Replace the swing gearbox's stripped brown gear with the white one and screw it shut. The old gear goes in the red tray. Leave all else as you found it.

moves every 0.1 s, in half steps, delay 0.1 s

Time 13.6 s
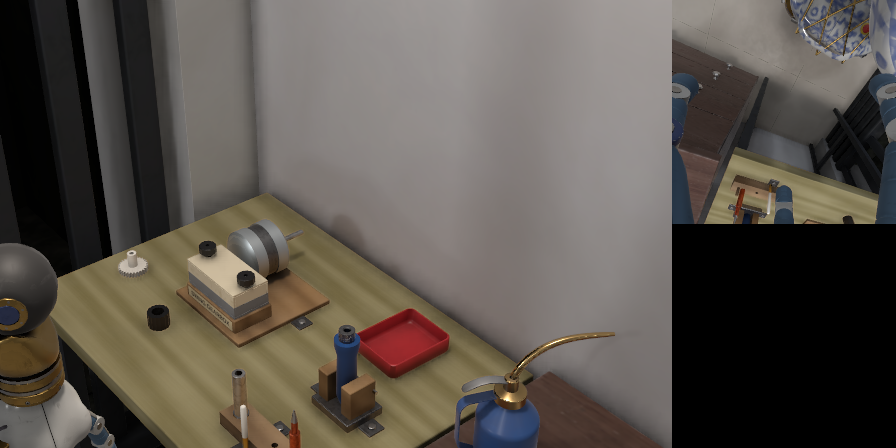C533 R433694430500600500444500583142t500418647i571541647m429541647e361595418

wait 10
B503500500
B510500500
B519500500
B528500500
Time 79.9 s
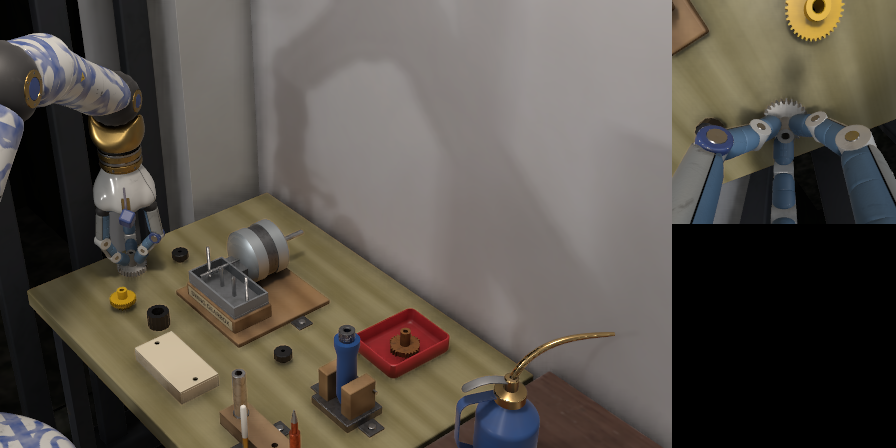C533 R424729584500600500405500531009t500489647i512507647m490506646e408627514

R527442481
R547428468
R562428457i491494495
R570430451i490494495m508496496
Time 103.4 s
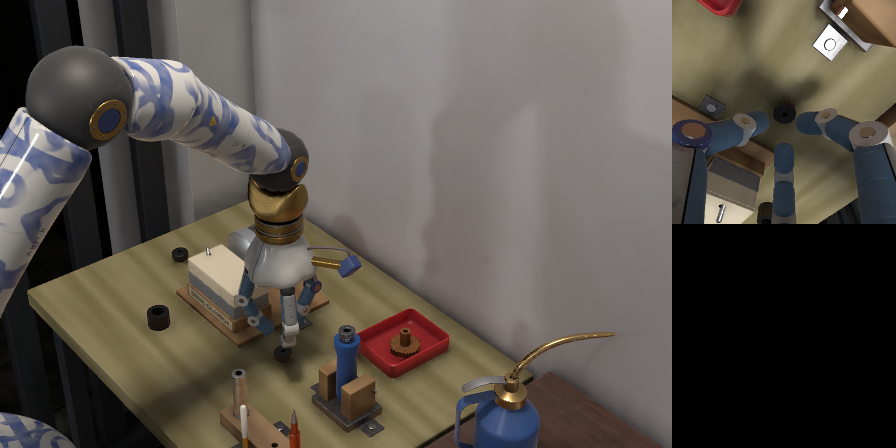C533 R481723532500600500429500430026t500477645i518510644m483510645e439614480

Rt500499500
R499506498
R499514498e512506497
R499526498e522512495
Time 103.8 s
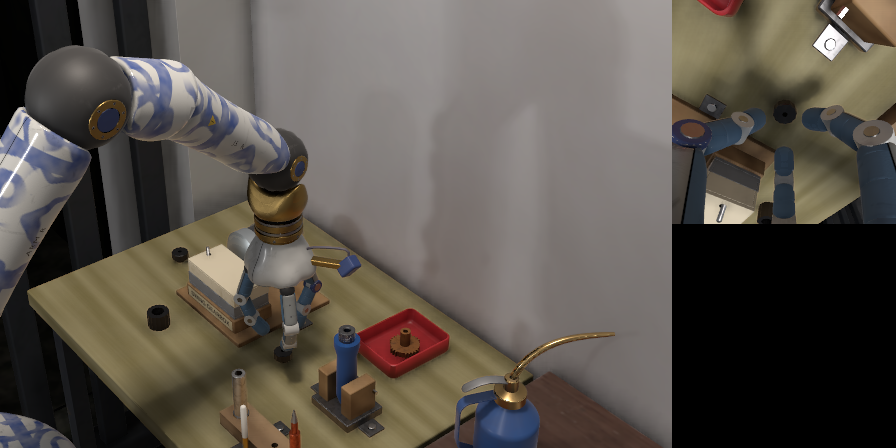C533 R481724532500600500429500430036t500474647i522513646m478513647e439614480

R500532500e524516495
R500528500e521516497
R500518500e515510495
R499514498e514508496
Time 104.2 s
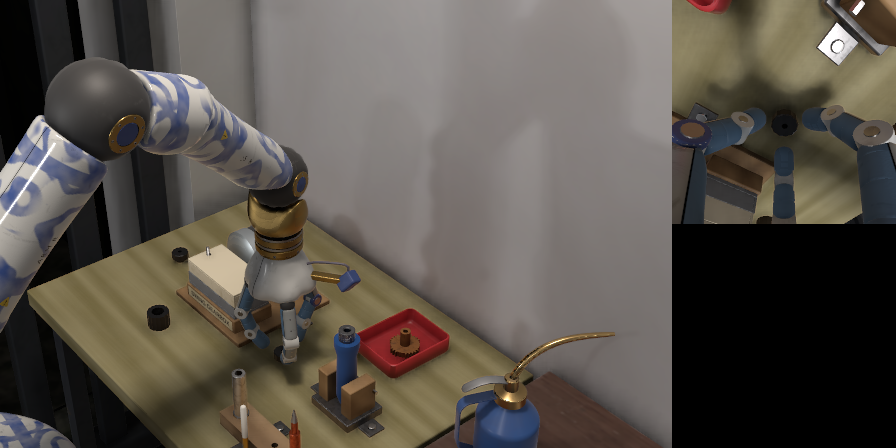C533 R481729532500600500429500430036t500474647i522513646m478513647e443617479

R500512500t500503500i498499500m503498500e511506495
R500506500t500505500i496498500m504497500e509506496
R500504500t500505500m505497500e508504494
Rt500505500i496498500m505497500
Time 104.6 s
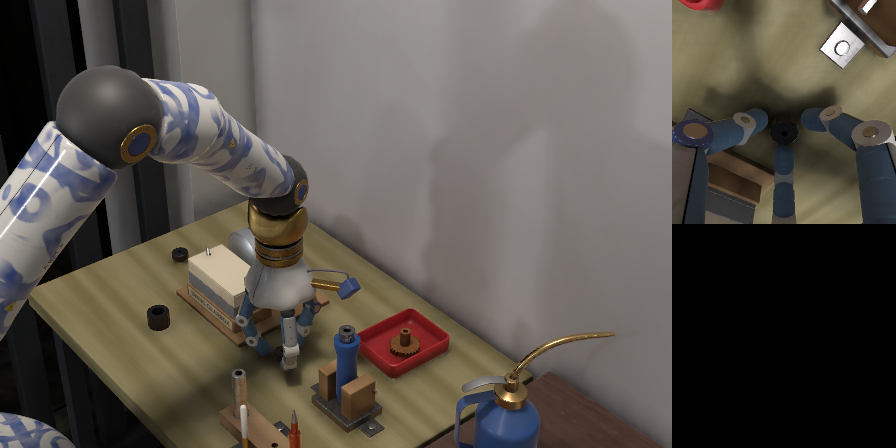C533 R481732532500600500429500430031t500477647i521512646m480512647e446619479

Rt500505500i496498500m505497500
Rt500505500i496497500m505497500
Rt500501500i496497500m501500500
Rt500504498i496497498m506497497
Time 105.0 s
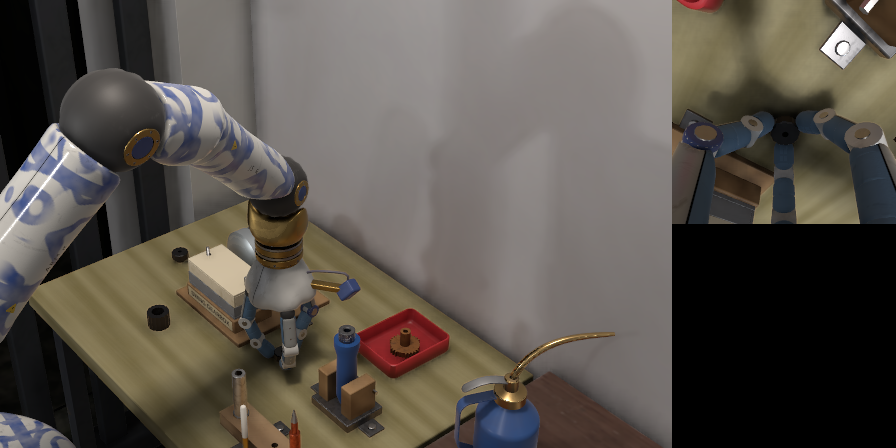C533 R481732532500600500429500430021t500482647i517510647m484509647e447619478

Rt500510495i489494493m513493492
Rt500511494i487493492m515491491
Rm513492493
R500496500500498500500t500510496
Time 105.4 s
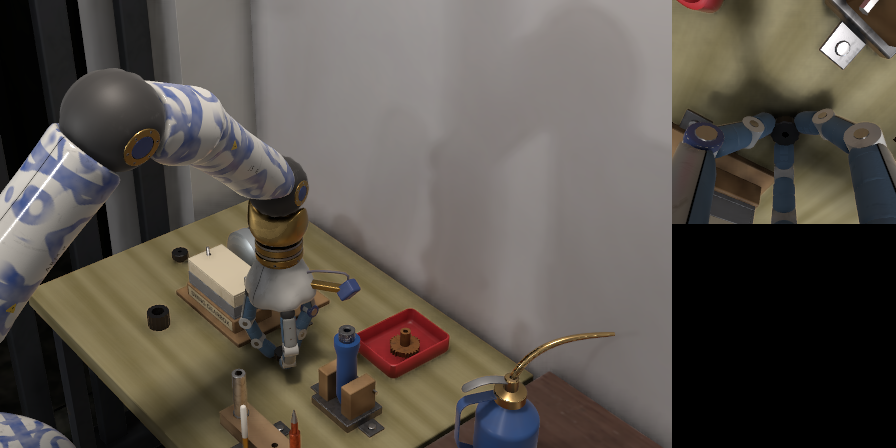C533 R481732532500600500429500430019t500483646i516509646m486508646e447619478

R500482500
R499464503500496500500e499490478
R490442511500488500500e495486474
R483424525500478500500e493484475
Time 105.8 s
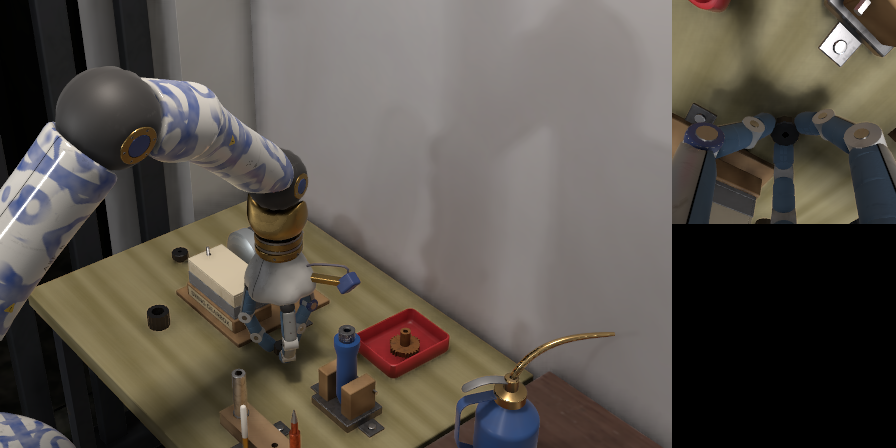C533 R481729532500600500430500428019t500483646i516509646m486508646e446618476

R473418541500474500500t500511495i486492493m514492493
R466426551501476502500t500512494i485491492m516491492
R459440560501476502500t500514493i483490490m517490490
R459460560498476501500i482490490m518490489e499508522
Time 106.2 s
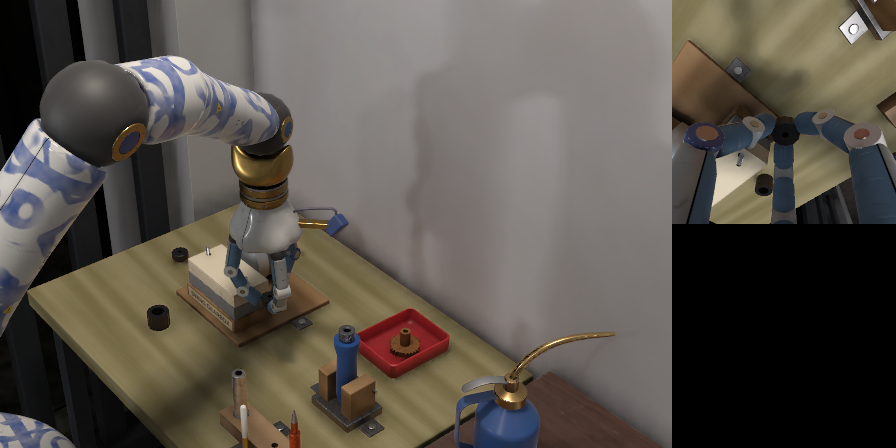C533 R475711541500600500444501417018t500484646i516509646m486508646e442614475

R467486548498480501500e513518518
R478506530500486500500
R491510513503492501500
hold
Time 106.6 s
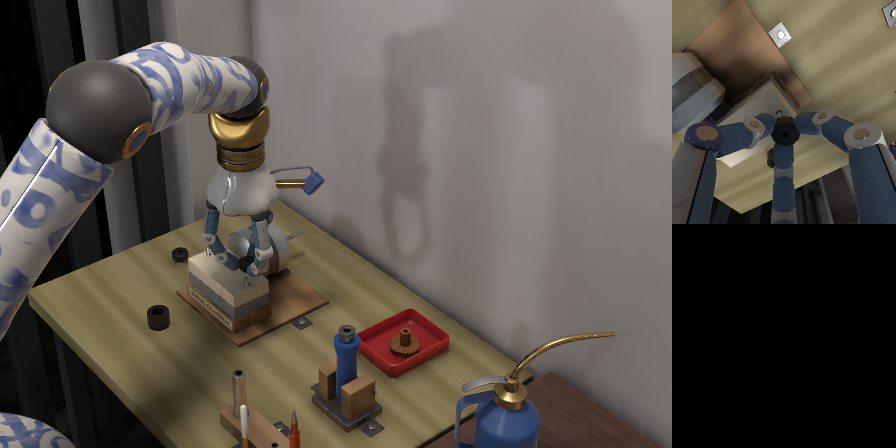C533 R469708550500600499455500411018t500484646i516509646m486508646e444617478

R500500500
R500500500500500500500
hold
R498506501
